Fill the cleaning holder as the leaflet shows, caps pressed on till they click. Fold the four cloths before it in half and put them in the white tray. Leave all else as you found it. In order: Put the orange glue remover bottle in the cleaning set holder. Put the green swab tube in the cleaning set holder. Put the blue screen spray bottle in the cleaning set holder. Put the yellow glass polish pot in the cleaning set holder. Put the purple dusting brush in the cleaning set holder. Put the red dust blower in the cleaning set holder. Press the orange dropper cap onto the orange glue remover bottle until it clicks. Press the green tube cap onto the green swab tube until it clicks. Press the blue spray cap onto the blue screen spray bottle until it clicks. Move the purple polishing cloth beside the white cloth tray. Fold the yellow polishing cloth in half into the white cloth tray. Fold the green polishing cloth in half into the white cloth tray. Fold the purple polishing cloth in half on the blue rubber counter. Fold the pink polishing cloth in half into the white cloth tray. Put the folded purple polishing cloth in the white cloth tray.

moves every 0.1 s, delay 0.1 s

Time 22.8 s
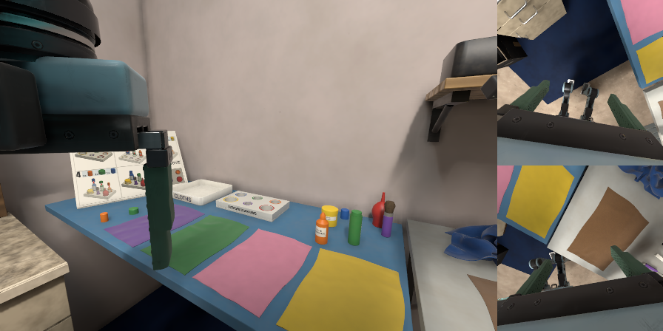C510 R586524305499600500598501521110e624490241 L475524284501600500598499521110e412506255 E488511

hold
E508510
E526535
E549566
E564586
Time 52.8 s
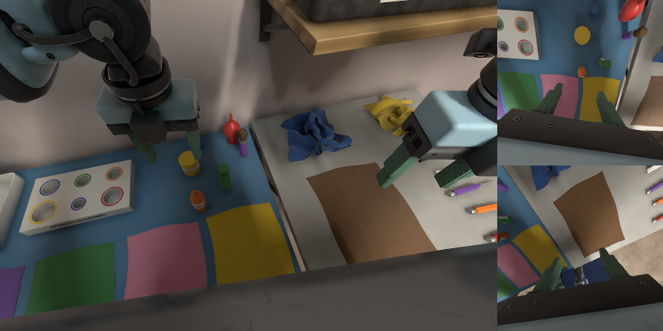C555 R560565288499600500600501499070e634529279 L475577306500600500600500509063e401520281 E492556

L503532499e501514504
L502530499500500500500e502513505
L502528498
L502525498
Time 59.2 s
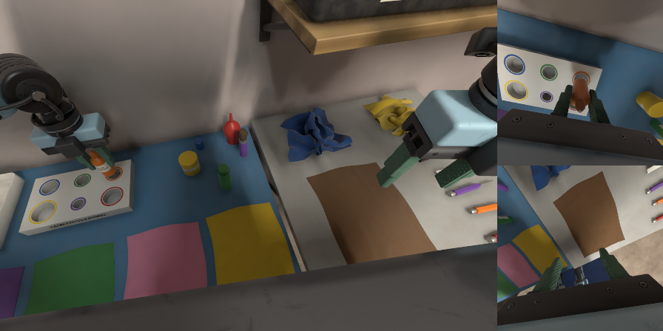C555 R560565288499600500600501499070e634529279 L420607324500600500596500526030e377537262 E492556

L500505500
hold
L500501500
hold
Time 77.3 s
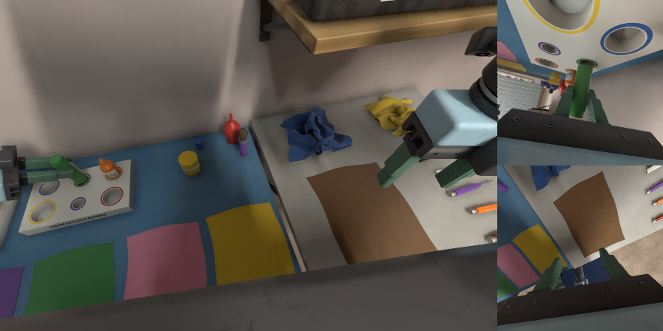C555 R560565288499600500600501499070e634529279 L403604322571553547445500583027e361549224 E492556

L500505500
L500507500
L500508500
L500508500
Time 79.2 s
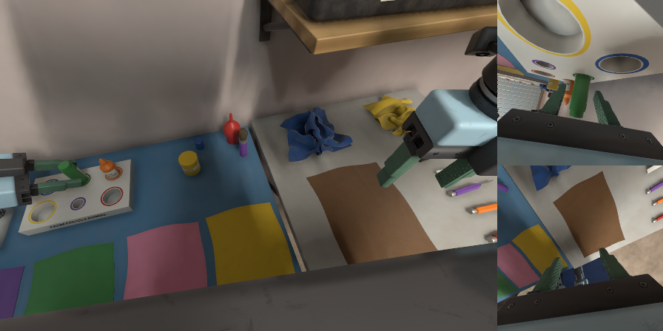C555 R560565288499600500600501499070e634529279 L403611322571552547445500583053e362551225 E492556

L498499499
L496497498
L493494496
L490491494
L487487492
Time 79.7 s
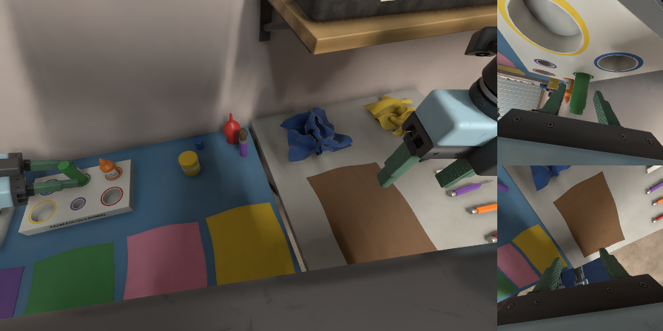C555 R560565288499600500600501499070e634529279 L401609322571552547445500583053e362550224 E492556

L486484489500500500503
L487480487499501502500
L489478484497503505509
L491476481494506508500
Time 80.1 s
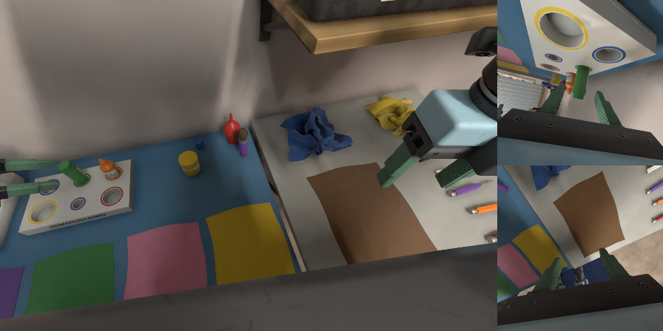C555 R560565288499600500600501499070e634529279 L395602317571554546445500584056e361547219 E492556

L492476479493508511500
L491479478493509512500
L489484478493509512500
L486488478494509511500
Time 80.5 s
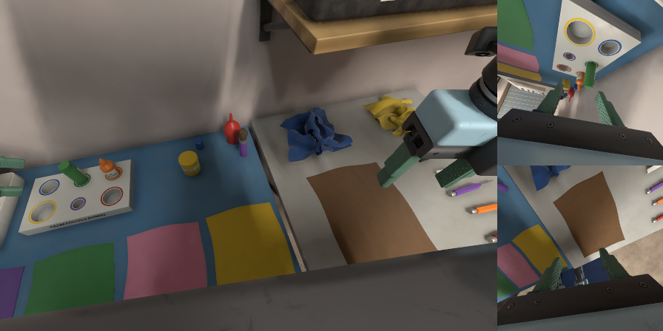C555 R560565288499600500600501499070e634529279 L392592308566567534455499589062e360543213 E492556

L485490477495509510503
L483491476496510510500
L482491476497510510500
L481492476497511510500
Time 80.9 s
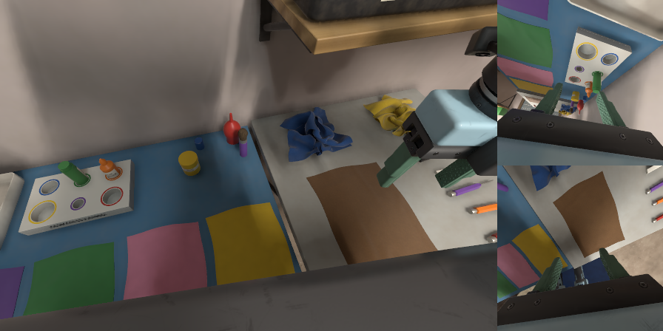C555 R560565288499600500600501499070e634529279 L385588298557580520467500594065e360541210 E492556

L479493476497511509500
L477493476498511509500
L477494475498511510500
L477494475498511510500
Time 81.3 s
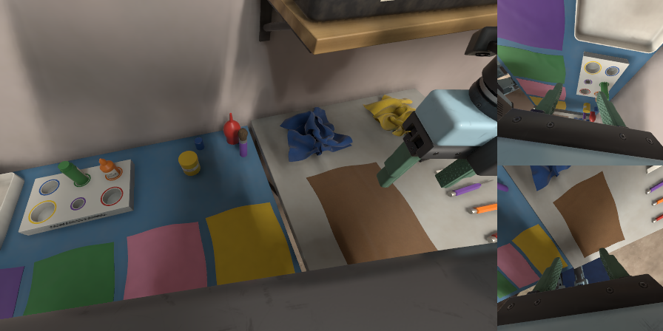C555 R560565288499600500600501499070e634529279 L376584288547588509483499599065e360539206 E492556

L477495476498511509500
L476496476499511509500
L476497476500511509500
L476498476500511509500
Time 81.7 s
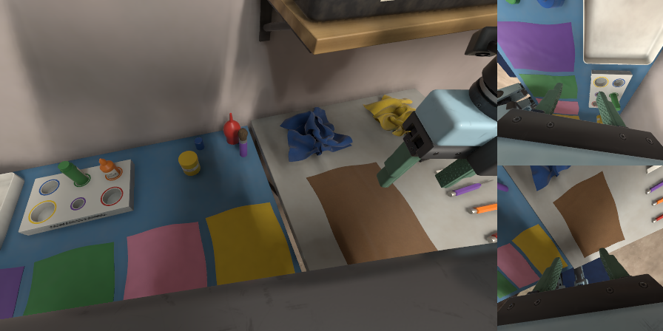C555 R560565288499600500600501499070e634529279 L365582277535594501500499600065e361538201 E492556

L476498477500511509500e502500486
L475499477500511510500e503501483
L475501476501511510500e504500481
L474504475502512510500
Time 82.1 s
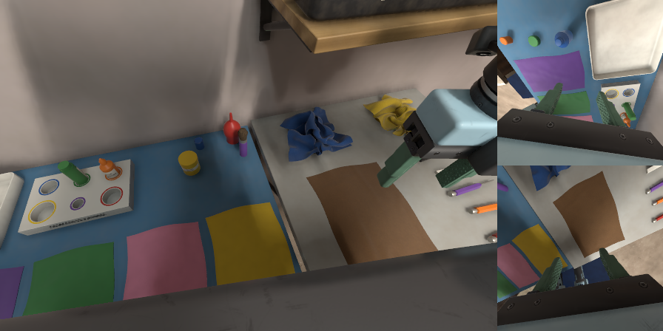C555 R560564288499600500600501499070e634529279 L354581267520598497516500599065e362537194 E492556

L473506475502512510500
L476507479502511509500
L482509483502510507500
L488512490502507505500
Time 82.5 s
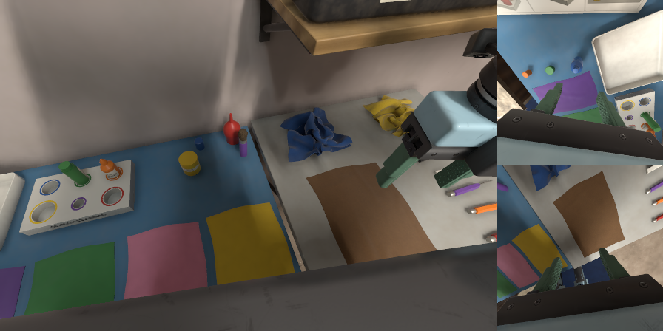C555 R560565288499600500600501499070e634529279 L344584258507600498532500595065e364537185 E492556

L494514495501504503500
L497514498501503502500
L498513499
L499510499
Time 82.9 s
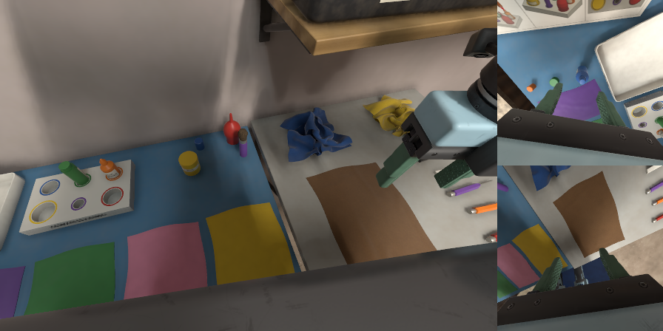C555 R560565288499600500600501499070e634529279 L339590254500600500541500591065e366536181 E492556

L500507500
hold
hold
hold
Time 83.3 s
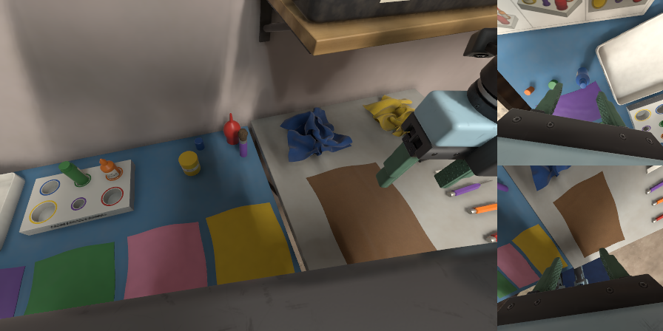C555 R560565288499600500600501499070e634529279 L339593254500600500541500591065e366536181 E492556

L500501501
L500504502
L500508503
L500512503e498503505
L500517503e498505505
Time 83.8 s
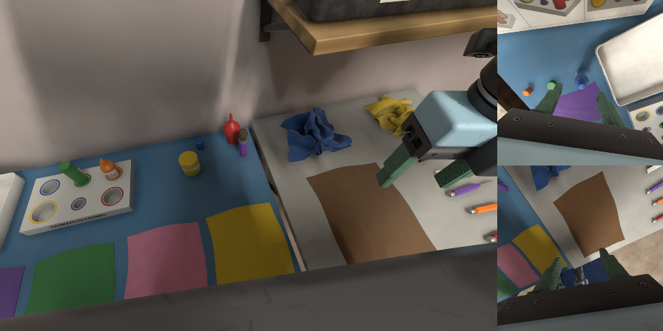C555 R560565288499600500600501499070e634529279 L339595254500600500541500591065e366536182 E492556

L500521502500501500494
L500524500
L500526499500500500495
L500524500
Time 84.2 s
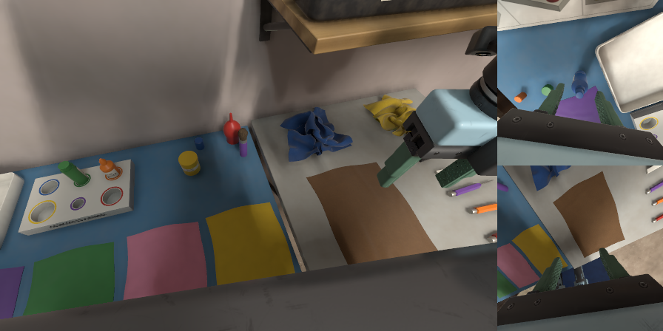C555 R560564288499600500600501499070e634529279 L339603255500600500542500591059e365537183 E492556

L500519500
L500513500
L500509500
hold
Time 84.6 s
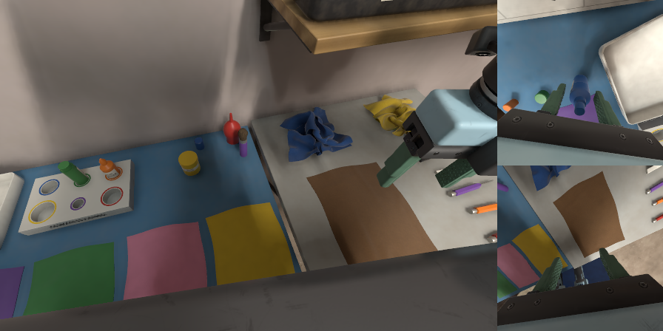C555 R560565288499600500600501499070e634529279 L339612255500600500542500591054e364537185 E492556

hold
hold
L500500500500500500495
hold
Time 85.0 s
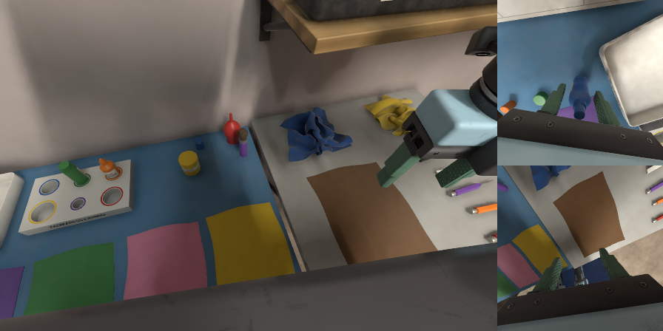C555 R560565288499600500600501499070e634529279 L339613255500600500542500591054e364537185 E492556

L500500500500500500495
hold
L500500500500500500495
hold
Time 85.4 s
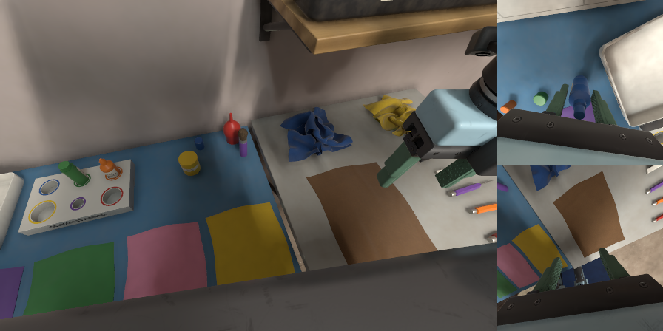C555 R560565288499600500600501499070e634529279 L339613255500600500542500591039e364537185 E492556

L500500500500500500495
hold
L500500500500500500495
hold
L500500500500500500495
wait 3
L500497500
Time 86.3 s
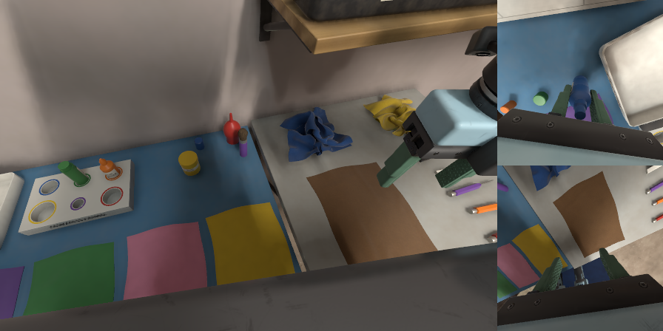C555 R560565288499600500600501499070e634529279 L339613255500600500542500591033e364537185 E492556

L500493500
L501488500
L501483501
L502480502
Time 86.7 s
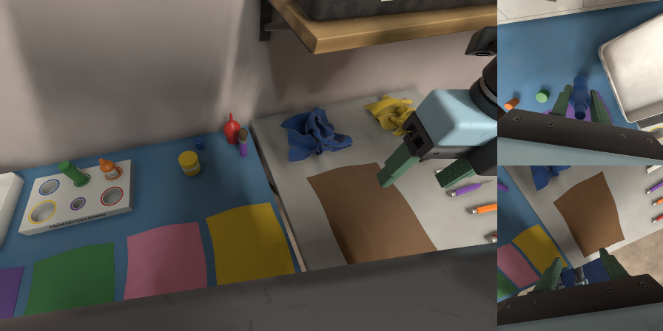C555 R560565288499600500600501499070e634529279 L339609255500600500542500591033e365536184 E492556

L505480504e500504499
L512482513500499500500
L520484525
L528487535499499500500
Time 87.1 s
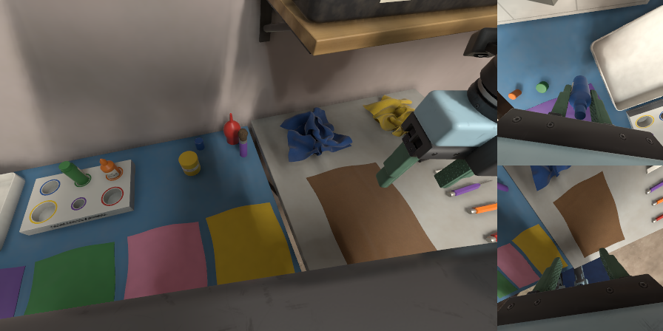C555 R560565288499600501600501499070e634529279 L343601259500600500541500591033e365538184 E492556

L532489541500498500500
L531493542500498500500
L529497540500498500500
L528499541500498500500
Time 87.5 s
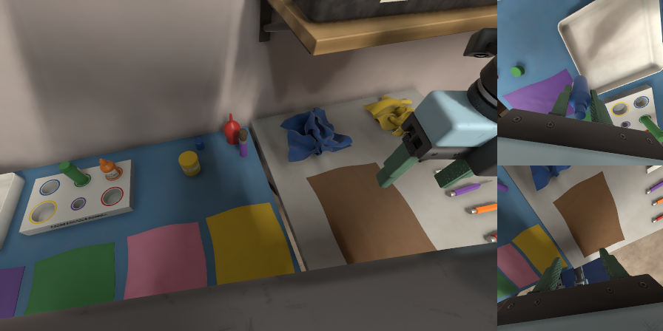C555 R560565288499600500600501499070e634529279 L357597276500600500539500592033e361539197 E492556

L529500543
L529501545501498500500
L529503546
L528503545500498500500
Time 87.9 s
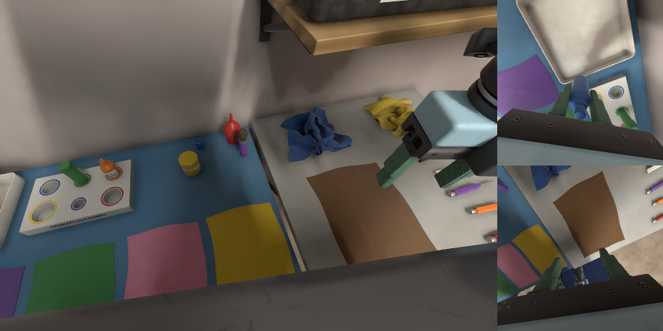C555 R560565288499600500600501499070e634529279 L369597295500600500536500593033e360541216 E492556

L526503541e508502545
L522504534501499501500
L517504528
L511507518
